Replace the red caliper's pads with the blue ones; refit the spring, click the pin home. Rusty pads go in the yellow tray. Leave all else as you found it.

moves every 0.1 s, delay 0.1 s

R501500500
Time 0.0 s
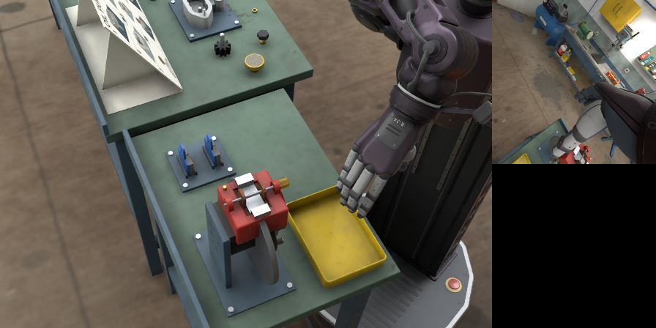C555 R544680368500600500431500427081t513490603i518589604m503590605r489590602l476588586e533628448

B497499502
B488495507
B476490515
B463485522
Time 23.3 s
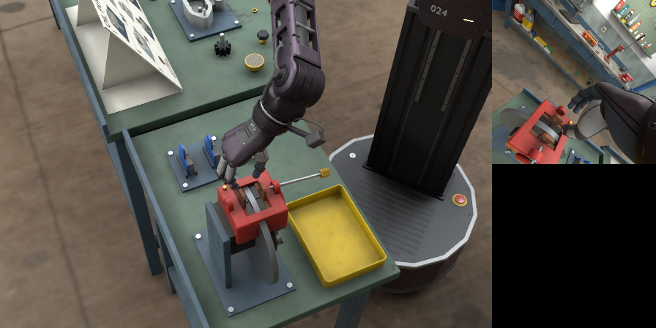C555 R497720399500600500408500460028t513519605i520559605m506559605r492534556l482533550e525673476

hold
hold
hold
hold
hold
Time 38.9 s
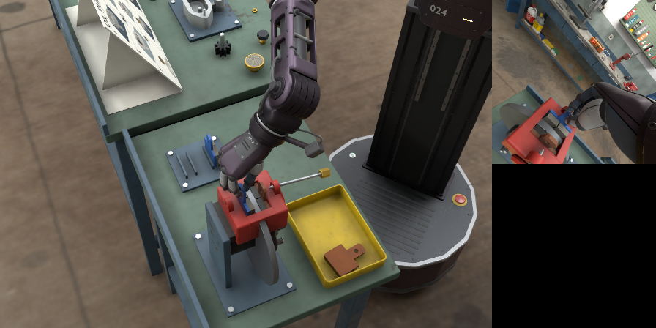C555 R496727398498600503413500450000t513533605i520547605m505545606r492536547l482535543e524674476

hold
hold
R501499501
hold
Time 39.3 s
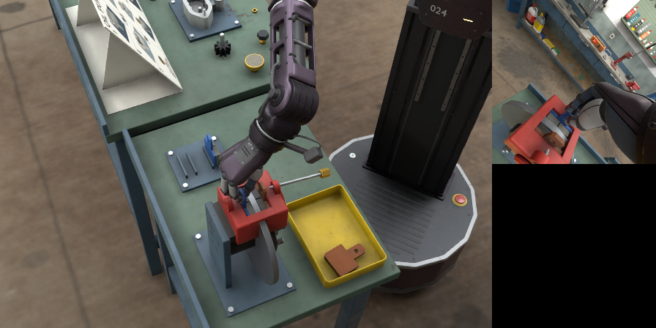C555 R496729398498600503413500450000t513533605i520547605m505545606r492536547l482535543e524675476

Rt499512496i499495498m500493497
Rt500504499i500498499m500498499
Rt500499500i500501500m500501500
Rt500497500i500503500m500503500
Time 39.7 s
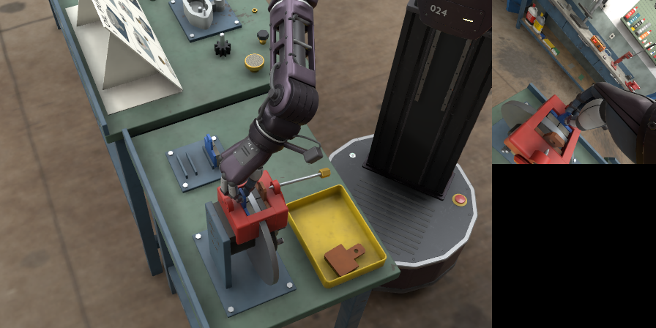C555 R496729398498600503413500450002t513532605i520548605m505546606r492536547l482535543e524675476

Rt500495500i500505500m500505500
Rt499485499i501515500m500514499r500500503l501498502
Rt499488499i500511500m500512499r500499503l501498503
Ri500506500r500498506l500498505
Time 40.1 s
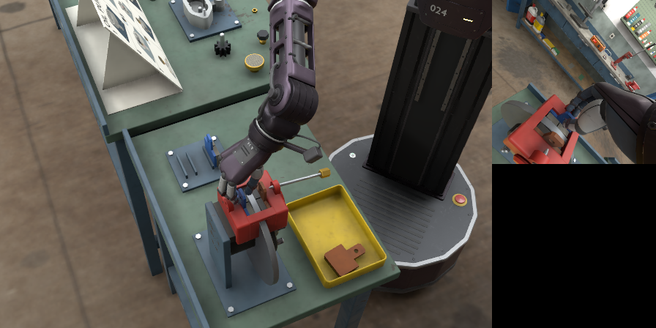C555 R496729398498600503413500450019t513524605i520556606m505554605r492535548l482534544e524675476

Rt500498500i499502500r500500504
Rm500504501r500500503l500500502
Rm500505502r500500502l501500501
Rl501500501
R501499500m500506502r500500502
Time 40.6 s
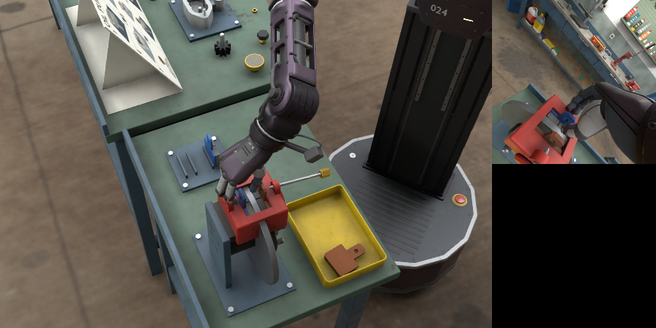C555 R496729398498600503413500450026t513519605i520559605m505557604r492534554l482533548e524675476

R501492500500501501500l500500501
R504483502500502500500m500507502r500500501l500500501
R515477507499505500500m500502500l500500501
R524477511498508499500m500498499
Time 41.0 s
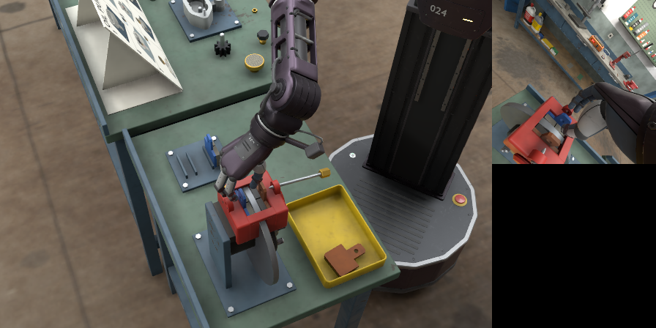C555 R498724399499600503412500453029t513519605i519560605m505563606r492534555l482533549e524671478

R523485511498508499500
R516494508498506499500m500497500
R508499503
hold
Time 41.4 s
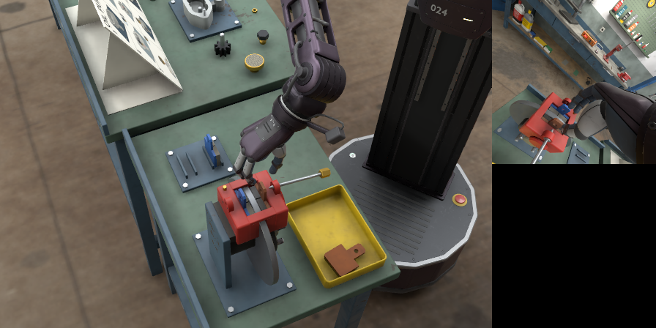C555 R505720402499600500408499461028t513519605i519560605m505560605r492534555l482533550e524666480

hold
R502500501
hold
hold
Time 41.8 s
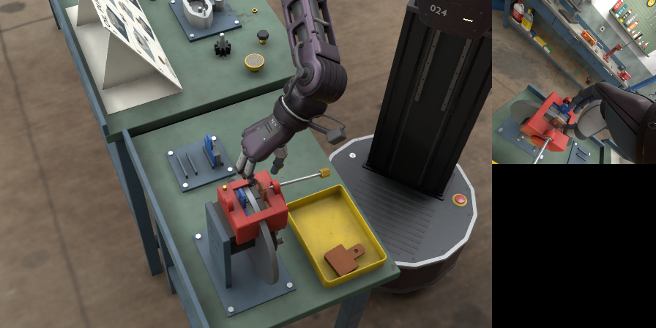C555 R505720402500600500408500461028t513519605i519560605m505559606r492534555l482533550e524666480

hold
hold
R502499500
hold
R502499500
R502499500
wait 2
R501507500t500506500i500495500m500494500e501501498
R501514500
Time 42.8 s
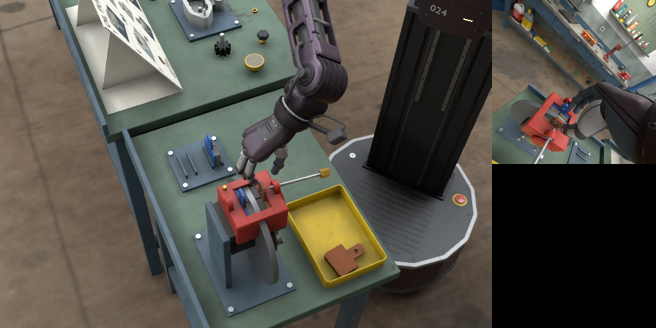C555 R505720402500600500408500461027t513519605i519560605m505559606r492534555l482533550e524666479

R501517500t500506500m500494500
R501516501t500506500i500495500m500494500
R501513501t500506500i500495500m500494500
R501510501t500506500i500495500m500494500
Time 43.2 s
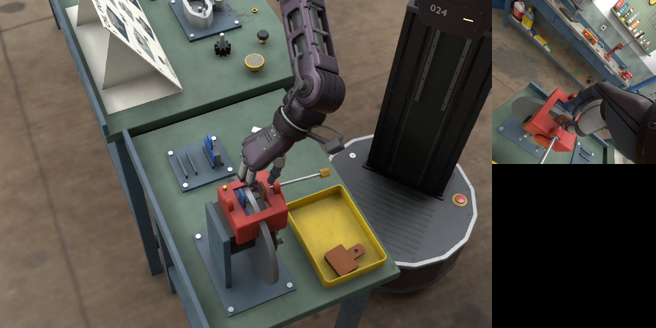C555 R505728402500600500408500461013t513527605i519553605m505551606r492534555l482533550e524669479

R502505501t500506500i500495500m500494500
R502501500t500506499i500495500m500494499
Ri500495500m500499499
Rt500501499i500494500
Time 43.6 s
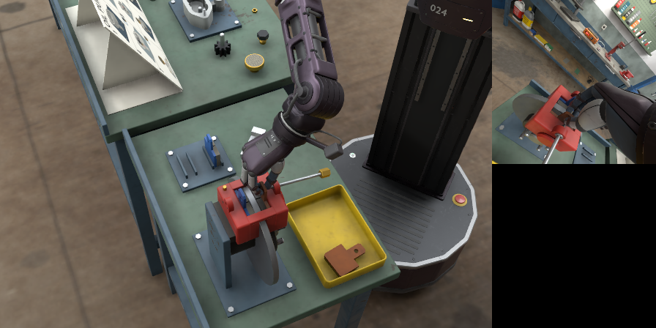C555 R505730402500600500408500461003t513532605i520548606m505546606r492534555l482533550e523670478

Rt500503499i500498500m500497499
Rt501509497i499497498m500494498r500500499
Rt502516495i499495497m500492497r500500497l500500498
Rt502518493i499494497m499491496l501500498
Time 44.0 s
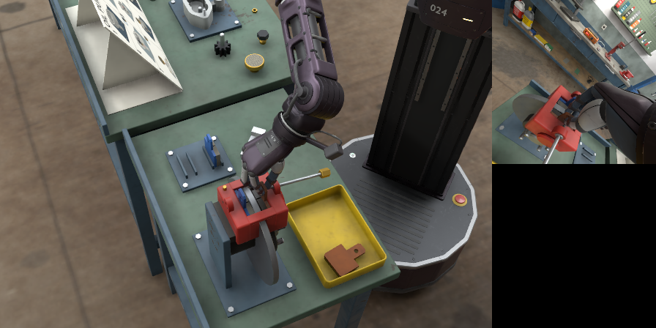C555 R505730402500600500408500461001t513532605i520546606m505546606r492534555l482533550e523670478

R502497501i499493497
R502487501r500500498l501500498
R501475500r500500498
R502465500500500500500m500491495r500500498l500500498
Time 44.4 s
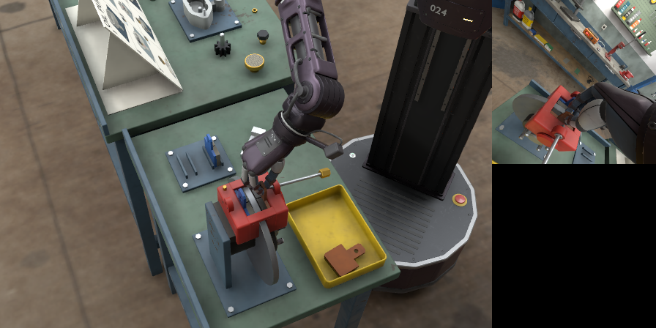C555 R505727402500600500408500461000t513533605i520546605m505546606r492534552l483533547e524668479

R502460502e506482503
R502458504t502516494r499500498l500500498e506480505
R504459509e503480509
R518468522e500471520
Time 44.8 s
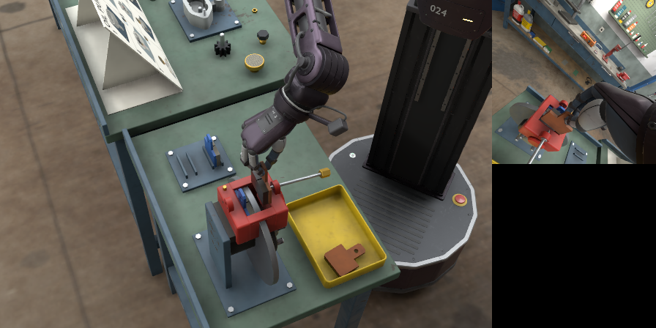C555 R505711403500600500408500461000t513533605i520546605m506546606r492534550l483533545e525660482

R534479534501500499500r500501498l500501499e500464528
R548492538e507463526
R555503534501500499500e512471517
R559515527501500498500e516479506
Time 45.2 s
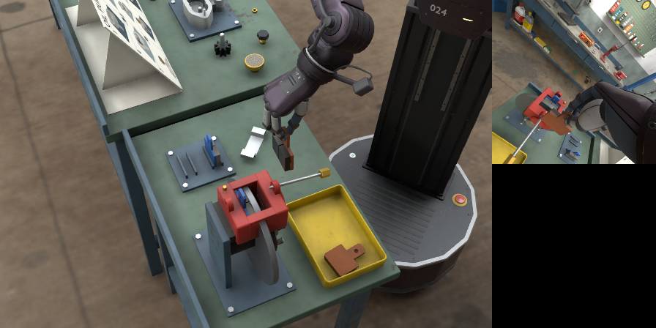C555 R520704416500600500408501461000t513533605i520546605m506546606r492535548l482534544e528646492

R557524522e521483497
R552534518501501498500r500501499l500501499e522491488
R545542515e518502480
R535552511502500498500e508517474
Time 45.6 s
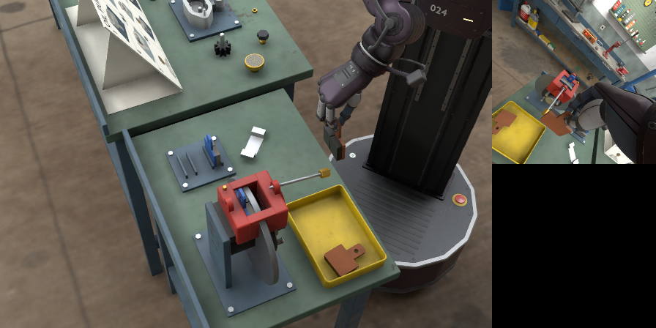C555 R542716425502600501408502461000t513533605i520546605m506546606r492535547l482534543e536642488

R525558506e504527470
R514562501501500498500e495540470
R505562498e490546473
R496557496500500499500e486549480
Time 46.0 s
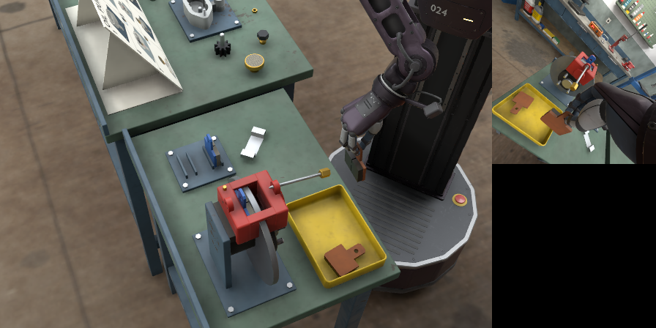C555 R551740426505600503408505461000t513533605i520546605m506546606r492536547l482535543e535658475

R492552496500500499500e486547486
R490545496e487543492
R490540496e491538494
R494535497500500500500e491537497
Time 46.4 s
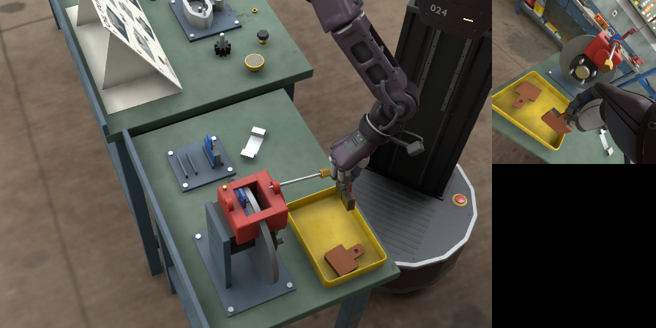C555 R547762424506600503408507461000t513533605i520546605m506546606r492536547l482535543e530676471

R497529499e492533499
R495521498e495523500
R491513496e497511501
R488509495e497506502
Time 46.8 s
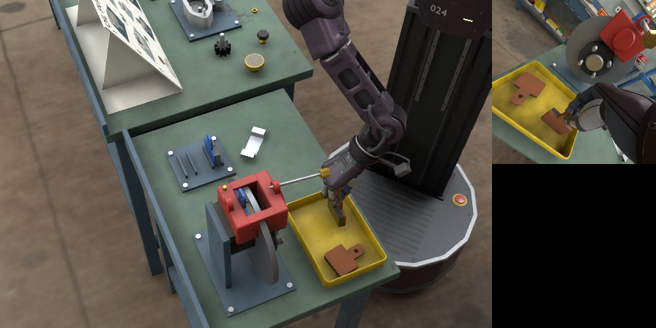C555 R544774423506600503408507461000t513533605i520546605m506546606r492536547l482535543e528686471

R486508495e497505502
R486510495
R487512494t502516494i498492497m499492497
R493511497
